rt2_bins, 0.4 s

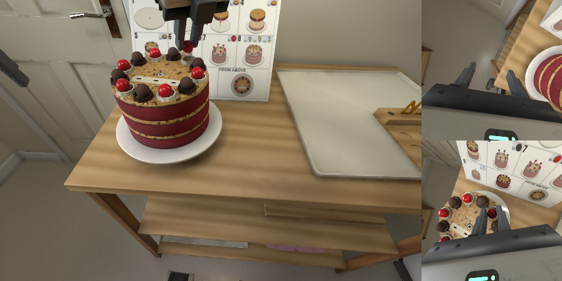R 509 102 212, 38 27 -88, 58 -82 0, 21. L 372 421 182, 25 7 -97, 26 -97 0, 68. Base. Camera 118 9 356, 66 8 -74, 11 -99 0

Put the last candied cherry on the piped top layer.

0 128 128 113 128 128 128 171 128 128 128 128 128 128 96 128 128 128
